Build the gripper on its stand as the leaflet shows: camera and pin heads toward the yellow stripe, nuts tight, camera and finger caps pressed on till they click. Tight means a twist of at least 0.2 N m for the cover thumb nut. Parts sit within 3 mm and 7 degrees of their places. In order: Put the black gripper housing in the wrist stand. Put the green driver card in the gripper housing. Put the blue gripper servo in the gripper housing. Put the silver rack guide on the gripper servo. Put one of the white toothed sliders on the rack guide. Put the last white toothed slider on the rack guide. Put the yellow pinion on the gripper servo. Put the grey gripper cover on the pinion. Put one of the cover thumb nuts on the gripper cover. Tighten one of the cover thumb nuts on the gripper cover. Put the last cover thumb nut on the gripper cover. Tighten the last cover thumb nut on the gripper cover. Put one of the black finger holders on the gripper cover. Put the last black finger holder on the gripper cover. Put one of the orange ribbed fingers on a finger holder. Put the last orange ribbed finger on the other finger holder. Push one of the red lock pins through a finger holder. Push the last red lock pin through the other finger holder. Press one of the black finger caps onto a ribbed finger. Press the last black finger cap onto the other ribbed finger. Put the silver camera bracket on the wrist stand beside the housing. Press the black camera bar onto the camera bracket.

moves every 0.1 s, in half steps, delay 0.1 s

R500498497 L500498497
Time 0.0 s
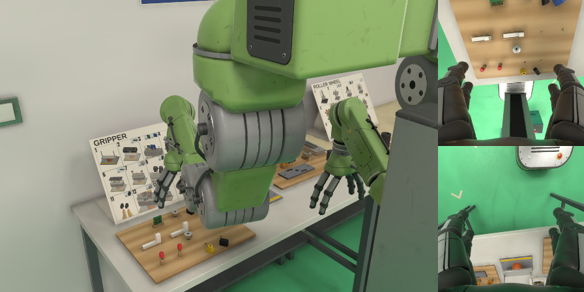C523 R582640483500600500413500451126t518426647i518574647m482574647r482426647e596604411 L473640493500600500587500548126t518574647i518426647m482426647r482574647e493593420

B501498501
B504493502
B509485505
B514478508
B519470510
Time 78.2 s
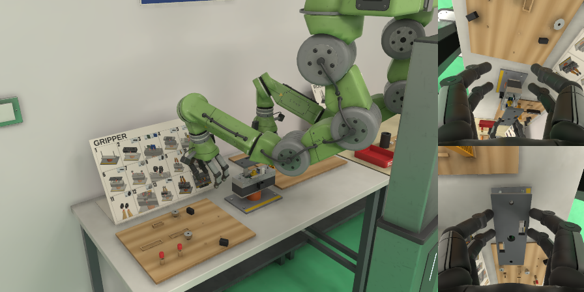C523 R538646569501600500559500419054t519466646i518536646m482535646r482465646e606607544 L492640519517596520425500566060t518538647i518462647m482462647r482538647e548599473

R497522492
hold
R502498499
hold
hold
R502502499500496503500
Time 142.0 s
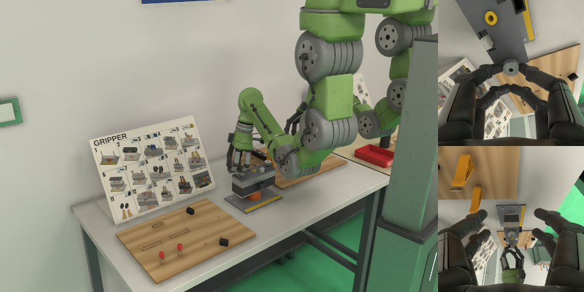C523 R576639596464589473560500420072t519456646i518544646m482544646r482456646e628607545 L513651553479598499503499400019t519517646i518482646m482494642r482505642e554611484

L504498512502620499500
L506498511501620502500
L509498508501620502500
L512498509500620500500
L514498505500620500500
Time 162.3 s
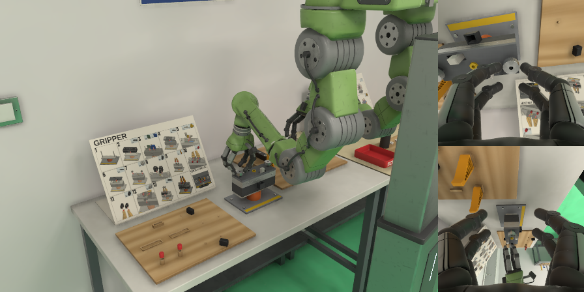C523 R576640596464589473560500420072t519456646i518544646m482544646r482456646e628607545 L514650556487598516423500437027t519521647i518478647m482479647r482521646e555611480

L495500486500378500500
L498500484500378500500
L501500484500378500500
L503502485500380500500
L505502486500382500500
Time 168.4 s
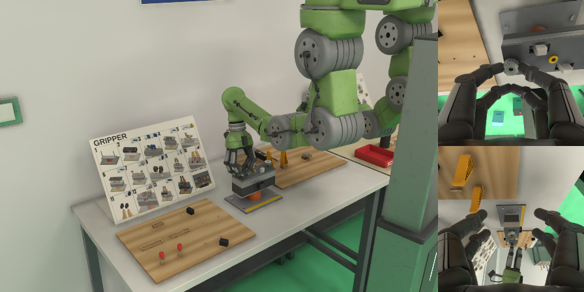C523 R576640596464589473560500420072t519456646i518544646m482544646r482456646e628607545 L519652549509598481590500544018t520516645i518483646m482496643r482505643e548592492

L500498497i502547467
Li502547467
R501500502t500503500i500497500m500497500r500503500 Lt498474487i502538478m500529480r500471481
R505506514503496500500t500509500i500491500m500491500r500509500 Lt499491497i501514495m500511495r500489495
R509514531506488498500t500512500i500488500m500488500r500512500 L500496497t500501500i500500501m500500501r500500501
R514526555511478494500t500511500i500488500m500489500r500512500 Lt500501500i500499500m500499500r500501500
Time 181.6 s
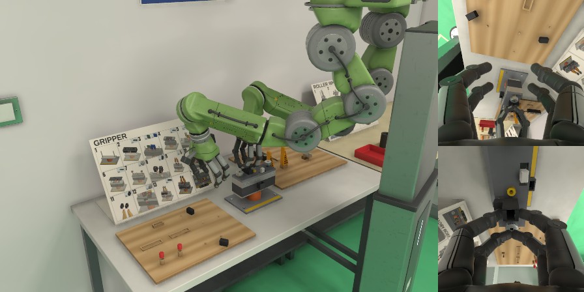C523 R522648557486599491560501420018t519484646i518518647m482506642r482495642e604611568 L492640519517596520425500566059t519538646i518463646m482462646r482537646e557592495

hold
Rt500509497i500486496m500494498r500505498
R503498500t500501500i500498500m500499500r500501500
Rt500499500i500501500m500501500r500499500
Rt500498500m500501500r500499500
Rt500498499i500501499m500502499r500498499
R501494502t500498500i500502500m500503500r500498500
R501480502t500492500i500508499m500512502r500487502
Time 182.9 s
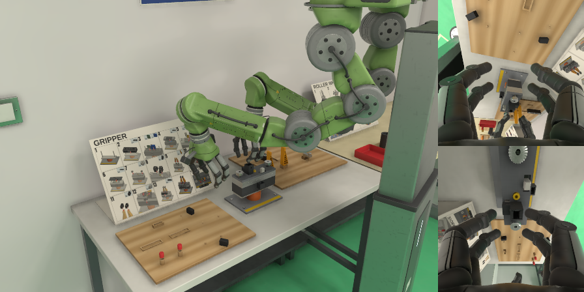C523 R526641566486599490562501421043t519471646i518529646m482527646r482472646e606610570 L492640519517596520425500566059t519538646i518463646m482462646r482537646e557592495

R563494623502488499500
R565498629502486499500
R565504629500484497500
R568510629500484497500
R567516628502484499500
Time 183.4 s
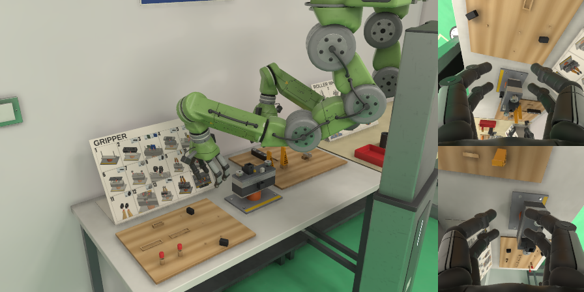C523 R543641598488598488571500430043t519471646i518529646m482529646r482471646e616608577 L493640520517596520425500566059t519538646i518463646m482462646r482537646e557592495

R565520629503484498500
R565524629503482498500
R567528628502482499500
R567530628503484500500
R567528628503484500500
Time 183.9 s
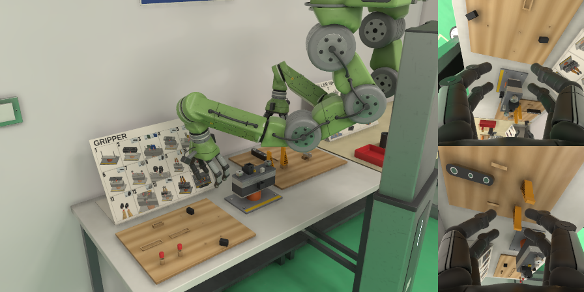C523 R559647630490598486581500441043t519471646i518529646m482529646r482471646e617606585 L492640520517596520425500566059t519538646i518463646m482462646r482537646e557593495

R567528628502484499500
R565528629502482499500
R565528629503484500500
R564528627503484500500
R566532626503486500500
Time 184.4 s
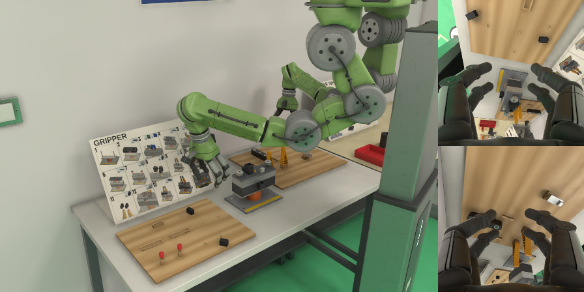C523 R576655663492598484589500454043t519471646i518529646m482529646r482471646e615601604 L492640520517596520425500566059t519538646i518463646m482462646r482537646e557593495

R565536624503486500500
R558542612503488500500
R547544592504490499500
R532546559504492499500
R516540531
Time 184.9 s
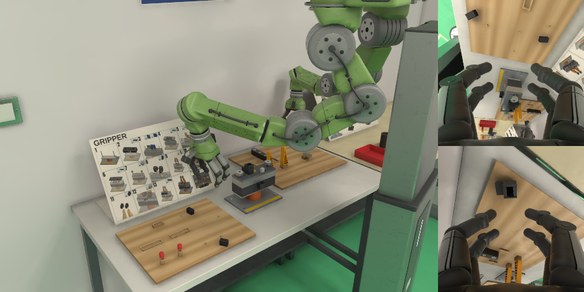C523 R589666688494598482593499463043t519471646i518529646m482529646r482471646e615592625 L493640520517597520425500566059t519538646i518463646m482462646r482537646e557592495

R504524509
R501508502
R500500497503500500500
hold
R500500500t500502500i500498500m500497500r500502500
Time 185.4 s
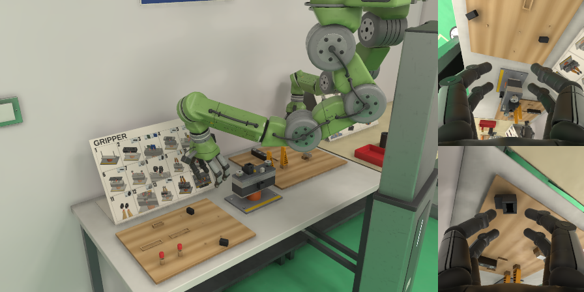C523 R590669689493598484593500464043t519471646i518529646m482529646r482471646e615592627 L493640520517597520425500566059t519538646i518463646m482462646r482537646e557592495

R501510502t500507500i500492500m500492500r500508500
R501522502t500511500i500489500m500488500r500511500
R500526500t500511500i500489500m500488500r500511500
R500520500t500510500i500490500m500490500r500510500
R500510497t500503499i500494498m500495498r500505498
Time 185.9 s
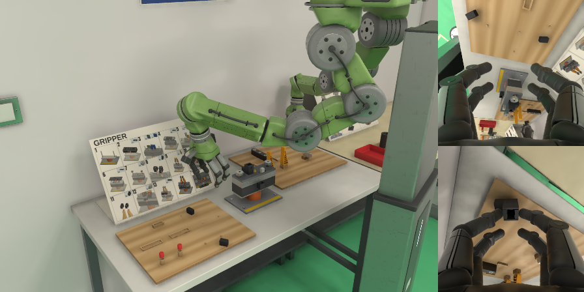C523 R590674690494598484593500464021t519482647i518519647m482516647r482484646e614591629 L493640520517597520425500566059t519538646i518463646m482462646r482537646e557592495

Rt500507497i500486494m500489495r500511495
Rt500513494i500478490m500483491r500517492
Rt500514494m500484493r500515493
Rt500516494i500477491m500488495r500512495
hold
hold
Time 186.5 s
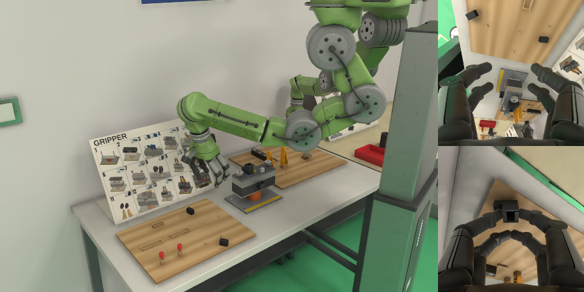C523 R590675690493599484593500464019t519483646i518517646m482505642r482494642e614591629 L493640520517597520425500566059t519538646i518463646m482462646r482537646e557592495

hold
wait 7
R500482493500502500500
R495464484500510497500
R484450459502530493500
R471446429502552489500
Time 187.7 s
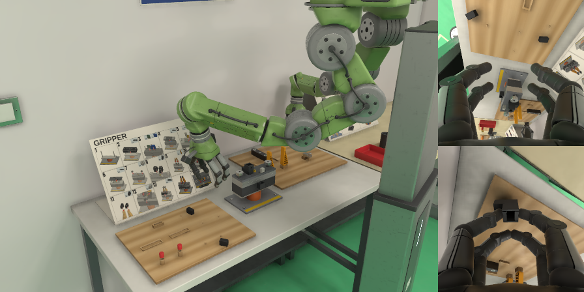C523 R588669687494599485589499455019t519483646i518517646m482505642r482494642e615595623 L493640520517597520425500566059t519538646i518463646m482462646r482537646e557592495

R459440400501578484500
R452438384502594483500
R447442374502606483500
R447450374502610483500
R448456376503612485500
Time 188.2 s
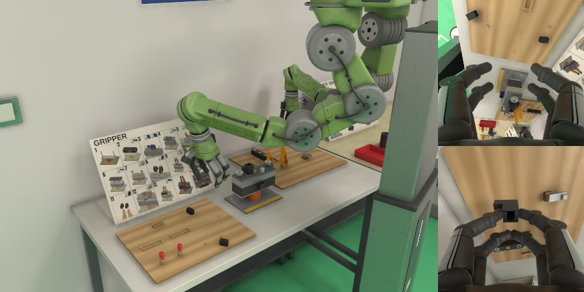C523 R576655659498600492528493404019t519483646i518517646m482505642r482494642e615605598 L493640519517597520425500566059t519538646i518463646m482462646r482537646e557592495

R450462378505612486500
R449466380506612488500
R449468380507612490500
R449472380508612491500
R451476379510614493500
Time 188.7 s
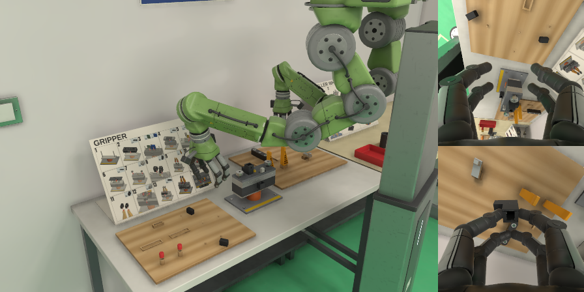C523 R564646628504600499435502424019t519483646i518517646m482505642r482494642e617608582 L493640520517597520425500566059t519538646i518463646m482462646r482537646e557592495

R451476379511612494500
R451476379512612496500
R448474376514612499500
R447474372516612501500
R447476367516610501500
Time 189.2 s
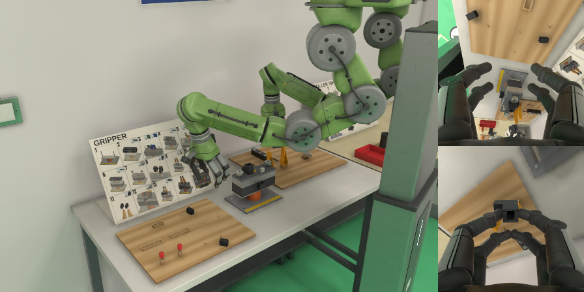C523 R550640597510599506401509513019t519483646i518517646m482505642r482494642e615600574 L493640519517597520425500566059t519538646i518463646m482462646r482537646e557592495

R448482369517604502500
R451492379515590503500e458464474 Le500502500
R460504397512574506500
R472518431508552504500
R487530462505534504500
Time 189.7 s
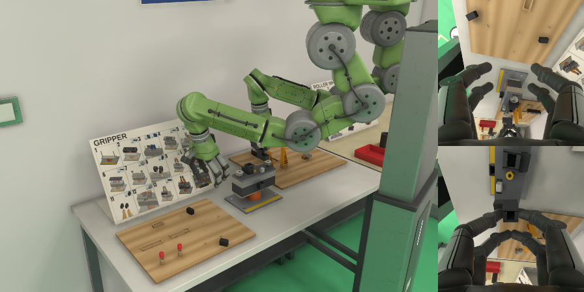C523 R539640570515598511435501576019t519483646i518517646m482505642r482494642e605595568 L492640519517596520425500566059t519538646i518463646m482462646r482537646e557593495

R496522485
R502508496500506503500
hold
L503498500
hold
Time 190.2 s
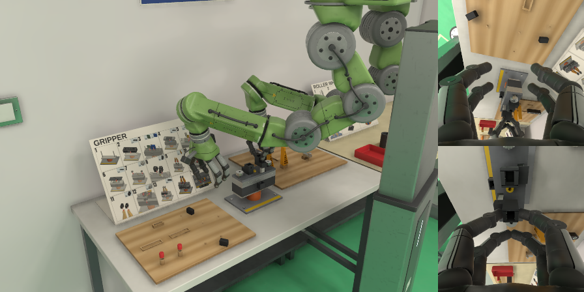C523 R538643569514598510441500581019t519483646i518517646m482505642r482494642e605597568 L492640519517597520425500566059t519538646i518463646m482462646r482537646e557593495

R500502500
R499506498499498498500
R502508499
R503510500
R503510500
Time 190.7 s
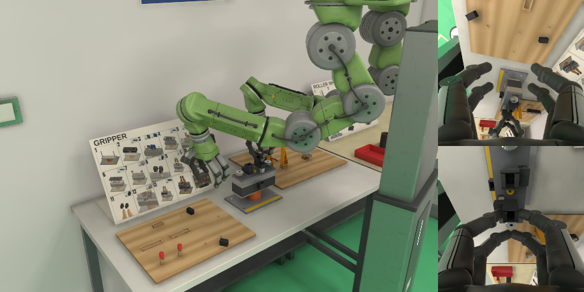C523 R538645568515598510440501580019t519483646i518517646m482505642r482494642e604598568 L492640519517596520425500566059t519538646i518463646m482462646r482537646e557593495

R503510500
R503510500
R503512500
R503510498
R503506498
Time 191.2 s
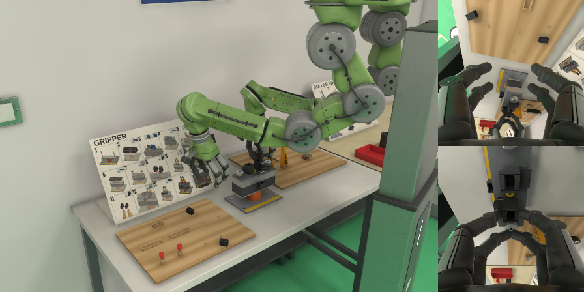C523 R538648568515598510440501580019t519483646i518517646m482505642r482494642e604601568 L492640519517596520425500566059t519538646i518463646m482462646r482537646e557593495

hold
hold
hold
hold
Rt500509496i500487495m500494497r500506497 L499494516
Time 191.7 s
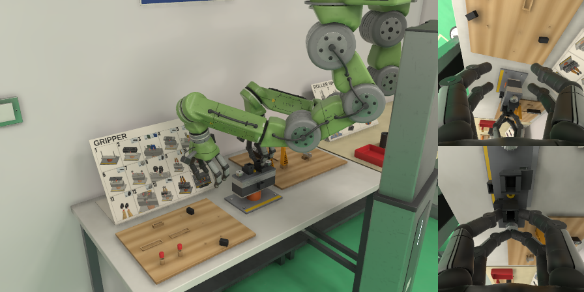C523 R538648568515598510440501580019t519483646i518517646m482505642r482494642e604601568 L492640519517596520425500566059t519538646i518463646m482462646r482537646e557593495

R502498499t500501500i500499500m500499500r500501500 L494488535
Rt500499500i500501500m500501500r500499500 L485480559
Rt500499500i500501500m500501500r500499500 L478476577
Rt500498500i500501500m500502500r500498500 L475472592
R503496500t500498500i500502500m500502500r500498500 L474468601
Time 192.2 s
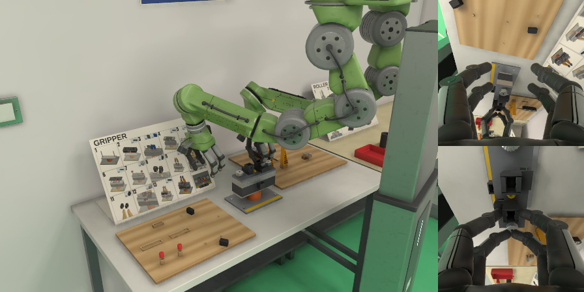C523 R538648568515598510440501580023t519480647i518519647m482507643r482492643e604601568 L488635535517597519425500566059t519538646i518463646m482462646r482537646e549592500

R503480500t500492500i500508500m500513502r500487502 L476470594
R504462505t500487500i500513500m500521503r500480503 L479474579
R506456528498500501500t500486500i500514500m500523503r500477503 L486480558
R510460556498500504500t500492500m500517502r500483502 L493484540
R512468592496502505500 L497490520
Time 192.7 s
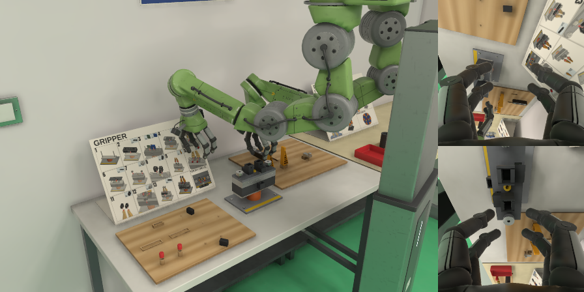C523 R538640574513599509440501580053t519465647i518534647m482531646r482469646e605596569 L482630553518597519425500566059t519538646i518463646m482462646r482537646e539589508

R512476619496502505500t500499500m500505500 L500494507
R515490635496502505500r500498500
R514502640496502508500e502506539
R515512642496502508500e499510541
R515518642497500510500e492514546 Le503490498
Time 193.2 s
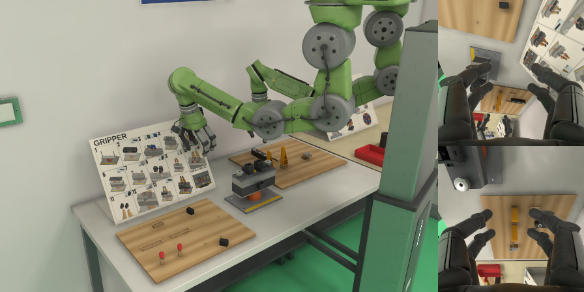C523 R541638607508600504442501581055t519464647i518535647m482536646r482465647e607596579 L482629554517596520425500566059t519538646i518463646m482462646r482537646e538589508

R515524642497500510500e488512550
R514524638497502510500
R513524626498502507500
R512520612499502506500
R509516584501500504500
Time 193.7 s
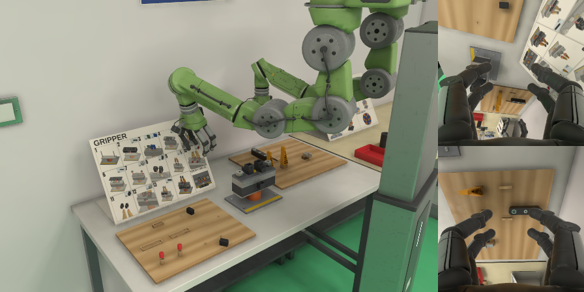C523 R544645640501600500443501582055t519464647i518536647m482536646r482465647e603597593 L482629554517597520425500566059t519538646i518463646m482462646r482537646e539588508

R506512558501500504500
R505504529
R503500508
hold
hold
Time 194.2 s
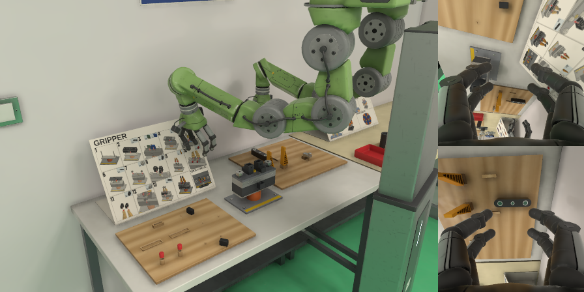C523 R545646648500600500443500582055t519464647i518536647m482536646r482465647e602597597 L482629554517597520425500566059t519538646i518463646m482462646r482537646e539588508

hold
hold
L503500500
R499498498
hold
L503498500
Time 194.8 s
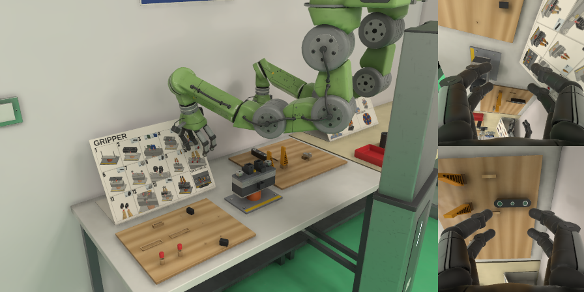C523 R545646648500600500442500582055t519464647i518536647m482536646r482465647e602597597 L482630555517597520425500566059t519538646i518463646m482462646r482537646e539588508

hold
hold
B497502500
B487508501
B474517501
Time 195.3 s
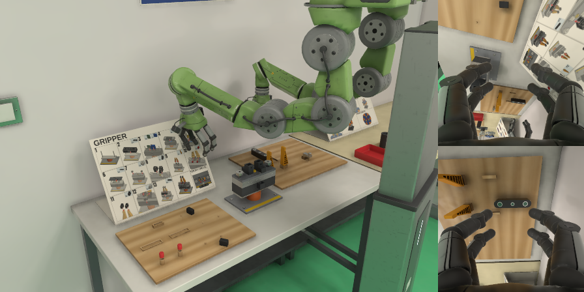C523 R545647647500600500442500582055t519464647i518536647m482536646r482465647e602597595 L483630554517597519425500566059t519538646i518463646m482462646r482537646e539588506

B462526502
B454531502
L504496482503500500500 B451533503
R502498493 B454531502
R499504506 B462526502
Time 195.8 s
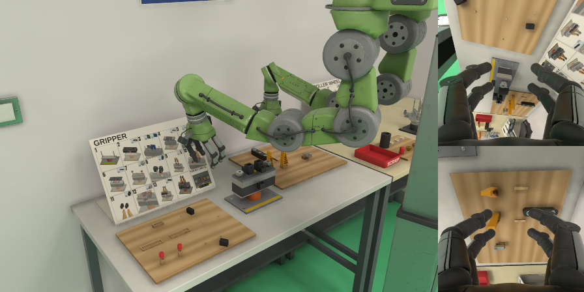C523 R553645618499600501442499581055t519464647i518536647m482536646r482465647e610597569 L491629524517596521424499565059t519538646i518463646m482462646r482537646e548588480

B474517501
B488507501
hold
hold
hold
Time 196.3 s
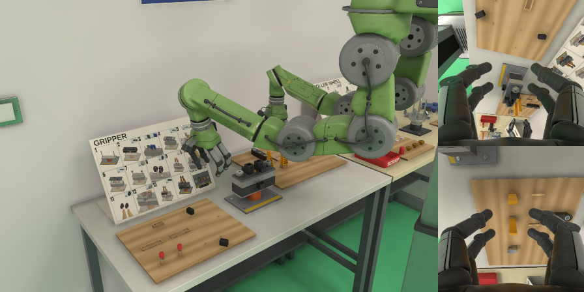C523 R555647612500600500442500581055t519464647i518536647m482536646r482465647e612597562 L493630519517596520424500565059t519538646i518463646m482462646r482537646e550588472

hold
hold
hold
hold
hold
